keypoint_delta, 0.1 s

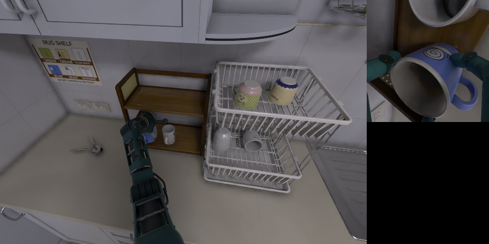R -179 613 635, -3 86 51, -41 46 -79, 83, tips 0 -51 152, 38 22 152, -48 28 153. Base. Head -1 41. Camera 725, 0 66 75, 100 0 0

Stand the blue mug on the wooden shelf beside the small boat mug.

R501506516497508486507493510t500527495i462486485m542477486 B500500500
